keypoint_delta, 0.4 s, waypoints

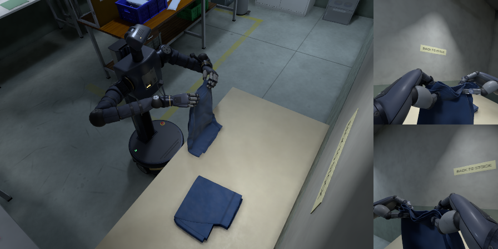R -12 967 994, 74 48 48, 68 -54 -50, 1, tips 14 44 122, 20 60 126, 3 58 125, -12 53 122, -27 55 109. L 52 966 1080, -25 48 -84, -67 54 51, 0, tips 16 -44 122, 20 -60 126, 4 -58 125, -12 -53 122, -28 -54 109. Base. Camera 2147, -5 77 64, 100 7 0

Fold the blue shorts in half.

R527471479499501501493507505t504524488i500480492m501492496r500500500l500500500 L527472481496502502497504502t503475487i500520492m501508496r500500500l500499500 B500500500
